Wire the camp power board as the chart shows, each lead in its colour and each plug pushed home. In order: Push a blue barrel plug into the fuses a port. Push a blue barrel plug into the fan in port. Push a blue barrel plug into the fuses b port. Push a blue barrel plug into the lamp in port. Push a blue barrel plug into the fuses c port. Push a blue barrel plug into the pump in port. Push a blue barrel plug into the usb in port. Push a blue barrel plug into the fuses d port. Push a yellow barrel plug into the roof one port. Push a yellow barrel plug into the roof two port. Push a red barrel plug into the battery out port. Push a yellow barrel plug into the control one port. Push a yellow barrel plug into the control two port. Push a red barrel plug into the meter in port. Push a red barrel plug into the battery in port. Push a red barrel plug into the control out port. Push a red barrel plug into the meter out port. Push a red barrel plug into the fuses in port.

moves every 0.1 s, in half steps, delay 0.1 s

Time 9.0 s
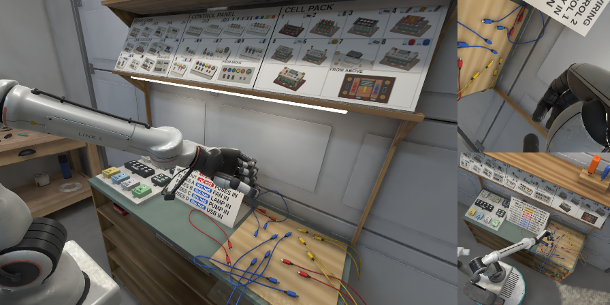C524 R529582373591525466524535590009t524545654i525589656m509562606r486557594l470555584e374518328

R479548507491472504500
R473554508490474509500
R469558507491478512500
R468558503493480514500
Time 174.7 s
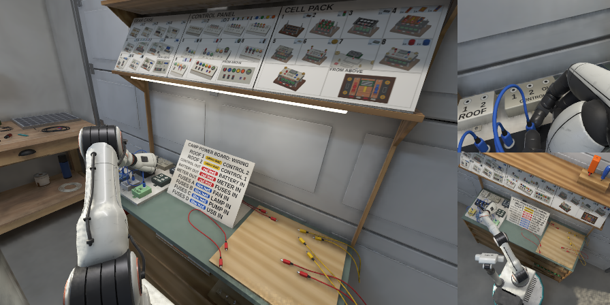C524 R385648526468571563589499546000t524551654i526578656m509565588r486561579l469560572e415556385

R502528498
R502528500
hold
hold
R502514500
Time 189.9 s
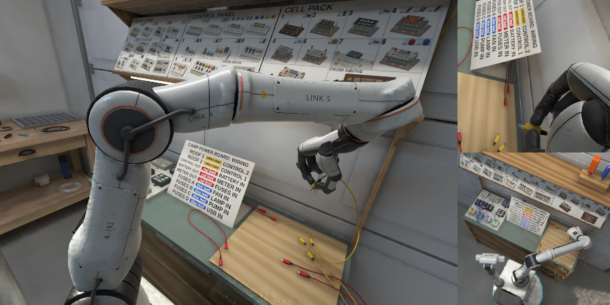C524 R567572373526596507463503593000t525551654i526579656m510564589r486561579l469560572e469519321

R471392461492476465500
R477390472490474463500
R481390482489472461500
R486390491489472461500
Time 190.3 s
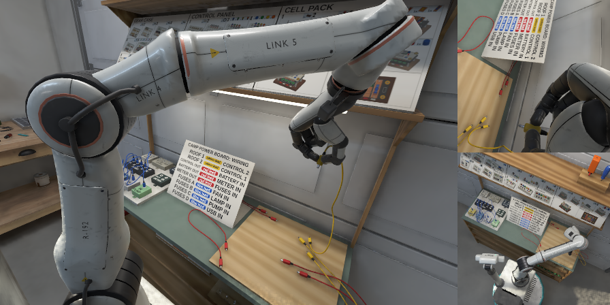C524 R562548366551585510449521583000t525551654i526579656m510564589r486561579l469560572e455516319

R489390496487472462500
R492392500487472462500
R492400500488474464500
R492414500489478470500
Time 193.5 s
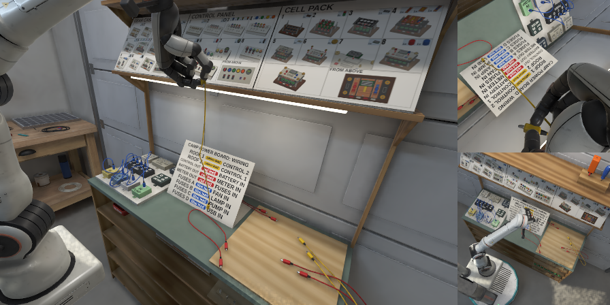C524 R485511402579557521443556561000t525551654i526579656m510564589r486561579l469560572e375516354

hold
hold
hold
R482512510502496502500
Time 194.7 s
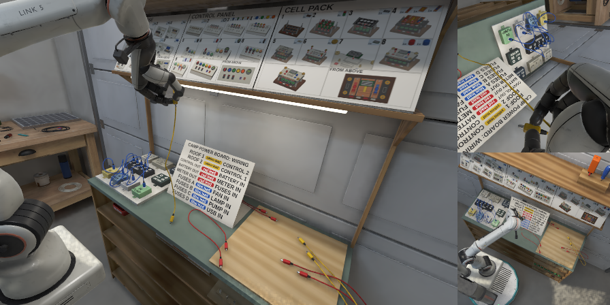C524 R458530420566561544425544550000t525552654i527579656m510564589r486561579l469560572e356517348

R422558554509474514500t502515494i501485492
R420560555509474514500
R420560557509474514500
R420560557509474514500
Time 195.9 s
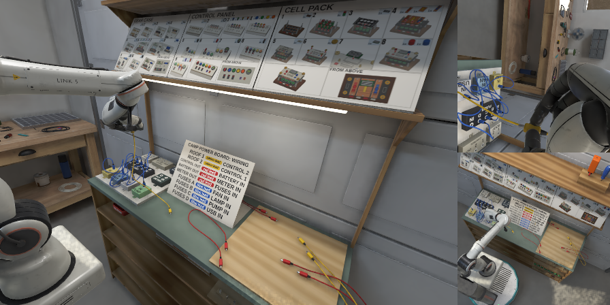C524 R402570459512565575401511506000t524552654i526579657m510564589r486561579l469560572e355519337

R419562561500476518500
R419562561500476518500
R421560561500478516500
R422560563500480516500
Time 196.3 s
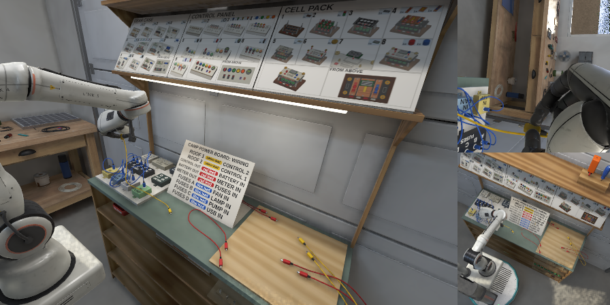C524 R383583472492566574401499490000t524552654i526579657m510564589r486561579l469560572e366516345

R422560565501482514500
R428558571501484512500
R437556578500486510500
R458552587504490509500
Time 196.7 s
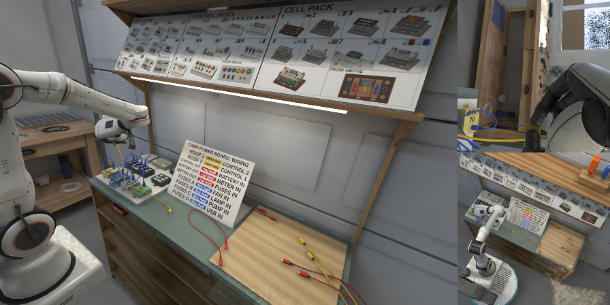C524 R366596487477566571403491478000t524552654i526579657m510564589r486561579l469560572e375516361

R475546598508494508500
R497538605512498506500
R514532610513504503500
R527528611515508501500
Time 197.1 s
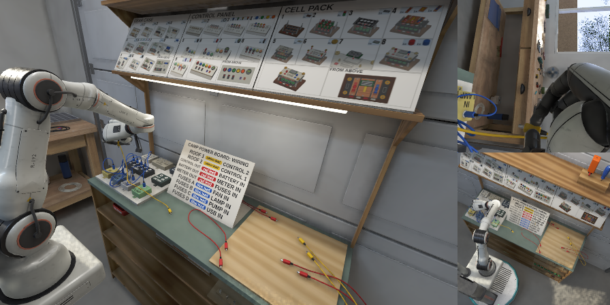C524 R361606509472562573404488473000t524552654i526579657m510564589r486561579l469560572e381522383

R531524610516508500500
R532522608518508500500
R534524607518510500500
R534526605520510500500
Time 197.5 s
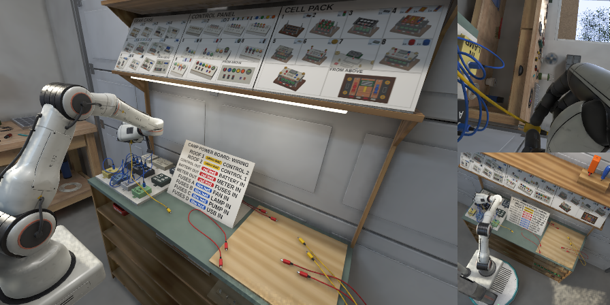C524 R367612534475554581403490477000t524552655i526579657m510564589r486561579l469560572e386532401

R531528602520510498500t502516492i503484491
R530542598518510498500
R526558588514510499500
R521574567508508500500
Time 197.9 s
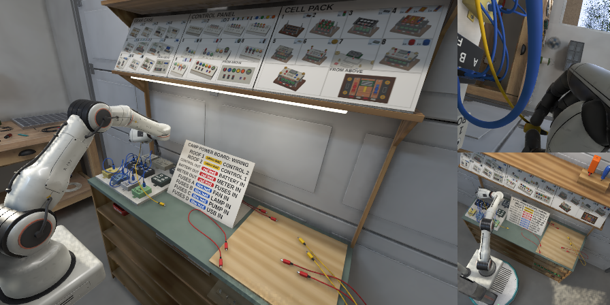C524 R374620557480545587402493482000t524552654i526579657m510564589r486561579l469560572e391546416

R514580544
R509576521500504502500
R503560505498502500500
R502534500498502500500
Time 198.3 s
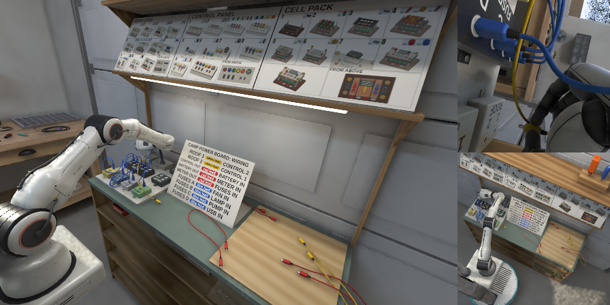C524 R376636565483544588402492485000t524552654i526579657m510564589r486561579l469560572e393560426

hold
Rt502512495i503488494
Rt501507497i502492496l500500499
hold
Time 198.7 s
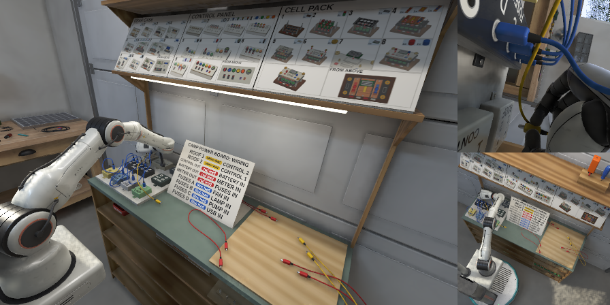C524 R376639566483544588401492485000t524552654i527579657m510564589r486561579l469560572e394563428

Rl501500500
R501496496
R503496495
hold
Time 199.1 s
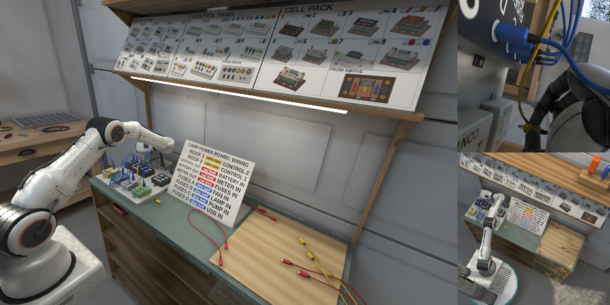C524 R377639565483544588401492485000t524552654i527580657m510564589r486561579l469560572e394562428

hold
hold
hold
R497500513
R494502530502500500500
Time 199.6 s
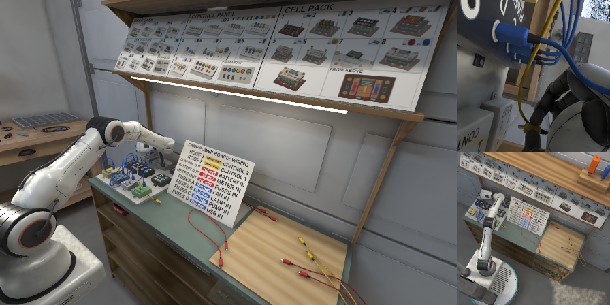C524 R377639565483544588401492485000t524552654i527580657m510564589r486561579l469560572e394562427

R492506537
R494510530502500500500t501508496i501491495
R496514519t501510496i501489495
R498516509500500500500t501509496i501490495
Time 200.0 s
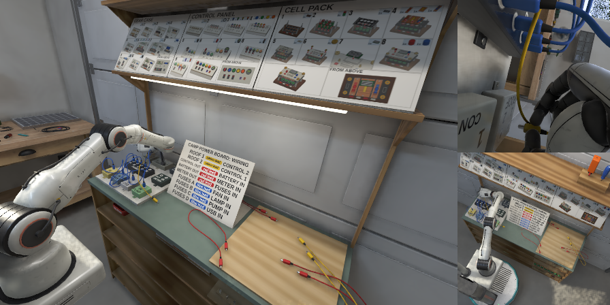C524 R375641573483544588401492485000t524552654i526579657m510564589r486561579l469560572e393570432

R500516502t501508497i501492496
R500514498
R500510498
R500510498
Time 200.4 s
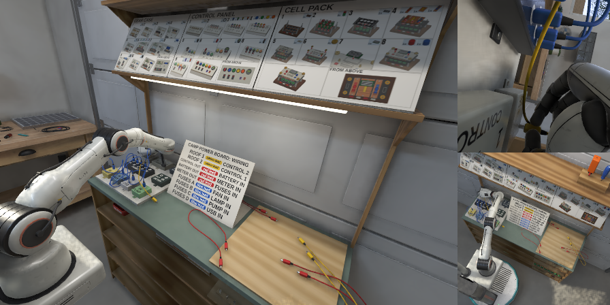C524 R375645574483544588401492485000t524552654i526579657m510564589r486561579l469560572e393574433

R500510500t502509496i502490495
Rt502511495i502488494
Rt503512495i503487493
Rt503514494i503485492
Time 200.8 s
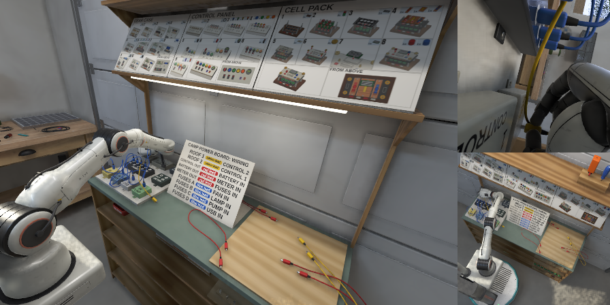C524 R375646574483544588401492485000t523552654i526580657m510564589r486561579l469560572e393575434

Rt504518491i504482489
R502510498499500504500t504520490i504480488
R502514498499500506500i504479488
R502516498
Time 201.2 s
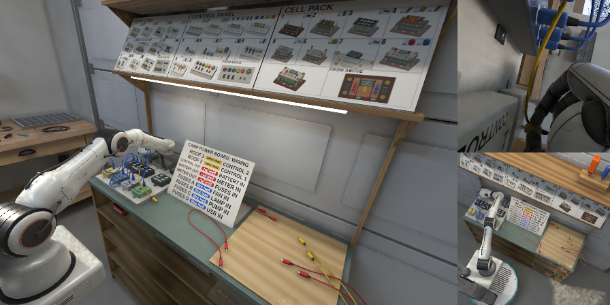C524 R375646574482544588402491485000t523552654i526580657m510564589r486561579l469560572e394576434

R502518498
hold
hold
R499510496
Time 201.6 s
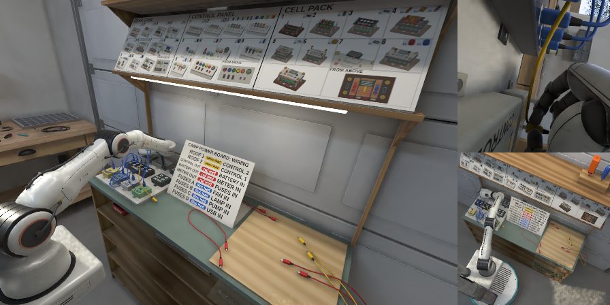C524 R375647575482544588402489485000t522553653i528580657m510564589r486561579l469560572e394577434

R499506496
hold
hold
R502514498499500513500
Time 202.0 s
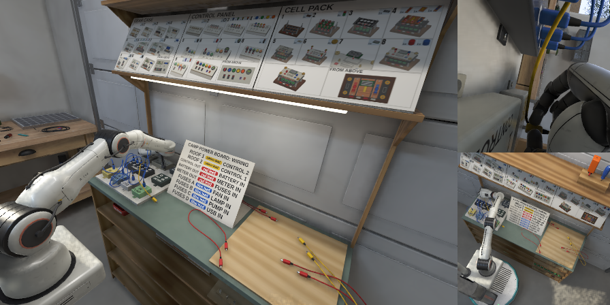C524 R375646574482544588402489485000t522553654i528579657m510564589r486561579l469560572e394576434

R502520498497500521500
R502524498498500517500
R499524496
R497524497
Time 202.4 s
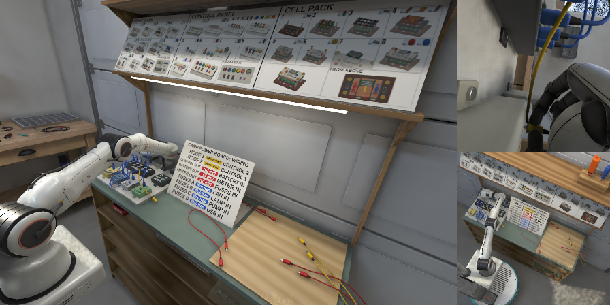C524 R375648574477543587403479485000t521553653i528579657m510564589r486561579l469560572e396581435

R497516497
R495506497
R495498497
R498496498
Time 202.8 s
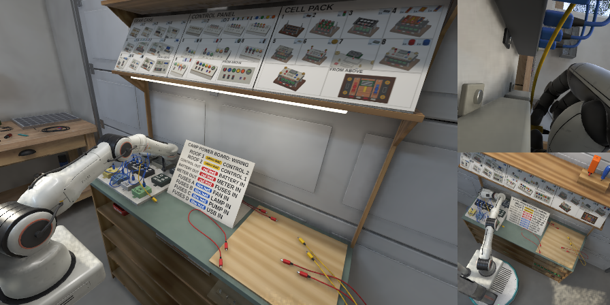C524 R375648574477544587403479486000t521553654i528579658m510564589r486561579l469560572e396581435

hold
hold
R497496497t505518491i502481488m500500502r499500501l501499501
Rt504508496i501492494m499498507r499500504l501498505
R497496497t503496500i499505498m499501510r500497510l501497509
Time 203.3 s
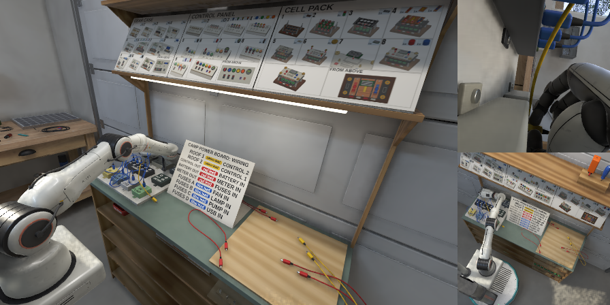C524 R375648574477544587403479485000t522552654i528579658m510564589r486561579l469560572e396580435

R499496494t503492501i499510499m499499513r500496511l501498507
R499496494498500500500t502492501i498511500m500499510l500499503
R500494492t501494501i498506501r500498504l500500502
R504484481496502501500t500499500i498501500r500500503l500500502
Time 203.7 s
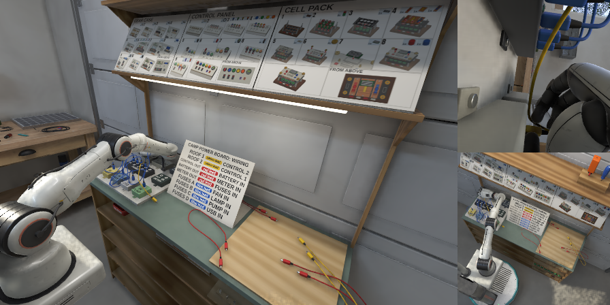C524 R375647574477544587403479485008t525546654i526588656m509562604r486557591l469557580e395580435

R508470470i499499500l501500502
R508440463l501500502
R505416460500498500500
R504396454503492497500l500499502
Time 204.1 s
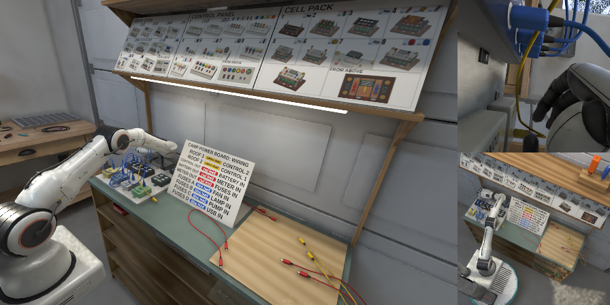C524 R376641569478545587403478487010t525544654i525589656m509562605r486557594l470556583e395570431

R506394445505488495500
R506414427503486497500
R504438407498484498500
R503460395494484499500l501500500
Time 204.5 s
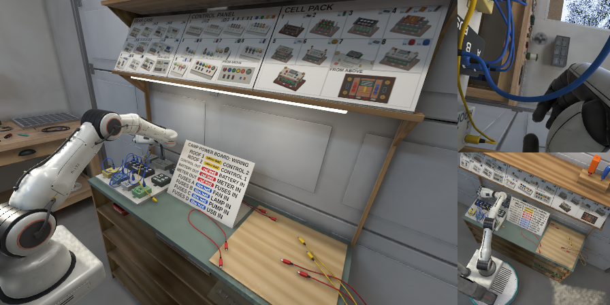C524 R377620556473543586404481480010t525545654i525589656m509562605r486557594l469555585e395552420

R504470388492486500500
R503480385490486500500
R502482381490484502500
R502484383490484502500
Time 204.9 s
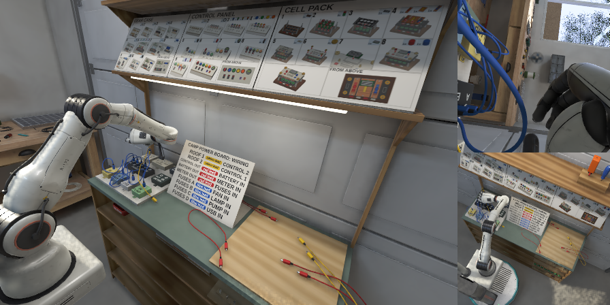C524 R378613532466547582406481472009t525545654i525589656m509562605r486557594l470556584e395538407

R504484382492484502500
R506484380492486502500
R512488379490488502500
R523494382490490502500
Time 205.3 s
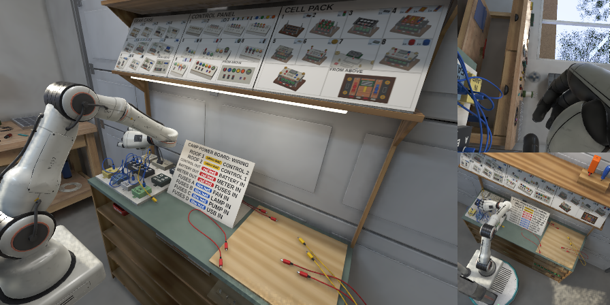C524 R378610506458550576409478464009t525545654i525589656m509562605r486557594l470555584e393529394

R538504385491494504500
R556514393491498504500
R573522404489500505500
R586530417489500507500
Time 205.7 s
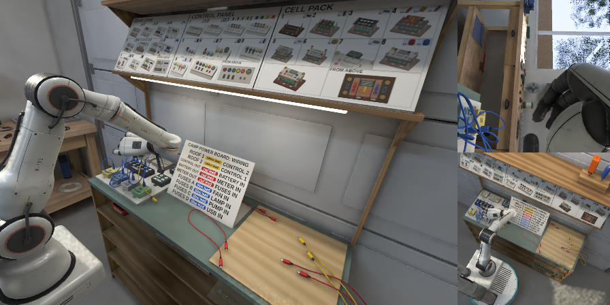C524 R387611481455553572411474463009t525545654i525589656m509562605r486557594l470555584e393524382

R592536426491500506500
R595540430493502504500
R597542431493502504500
R597540431
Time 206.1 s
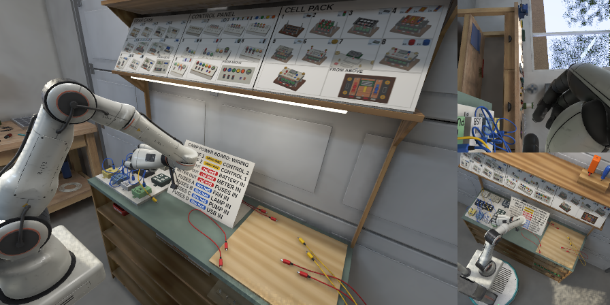C524 R406619465454555569411468466009t525545654i525589656m509562605r486557594l470555584e404527381

R597540431496500501500
R593538432
R590538435497498497500
R578532444
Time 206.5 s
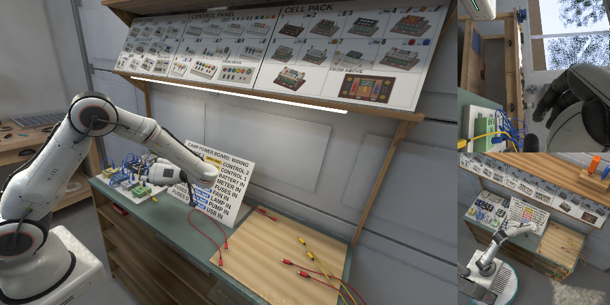C524 R427627450452555569412465467009t525545654i525589656m509562605r486557594l470555584e418534380

R560526456499498496500
R535514474499498496500
R512504491
hold
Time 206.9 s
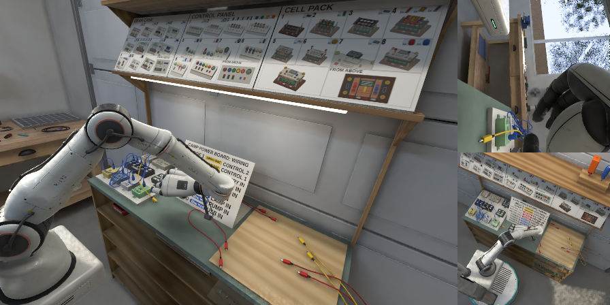C524 R441633441452556568412467465009t525545654i525589656m509562605r486557594l470555584e427541378

hold
hold
hold
R498500498
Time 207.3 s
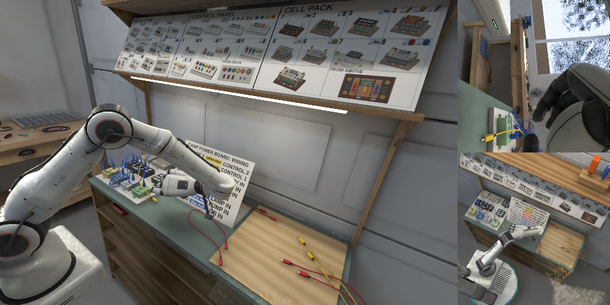C524 R441633441453557567412467466009t525545654i525589656m509562605r486557594l470555584e427540378

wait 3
B500498500
B500491500
B499482500
B499472500
